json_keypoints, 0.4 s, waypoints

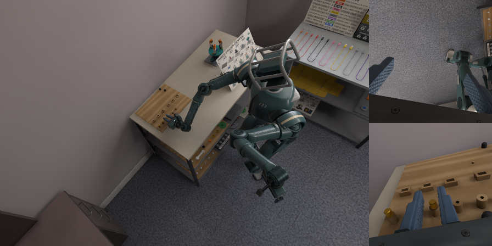R 654 -349 55, 50 -84 -21, -86 -52 -1, 23. L 314 475 379, 0 0 -100, 0 -100 0, 110. Base. Camera 632 667 1548, -5 -52 -85, -93 34 -15
{"right": {"points": [593.5, -248.7, 80.3, 672.5, -338.1, 55.3, 635.7, -360.2, 55.0]}, "left": {"points": [313.7, 474.8, 498.7, 313.7, 409.8, 378.7, 313.7, 539.8, 378.7]}, "base": [0.0, 0.0, 0.000]}

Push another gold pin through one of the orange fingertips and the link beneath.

{"right": {"points": [595.9, -253.5, 66.7, 674.6, -342.8, 40.4, 637.8, -365.0, 40.6]}, "left": {"points": [313.8, 474.6, 498.5, 313.8, 409.6, 378.5, 313.8, 539.6, 378.5]}, "base": [0.1, 0.0, 0.000]}
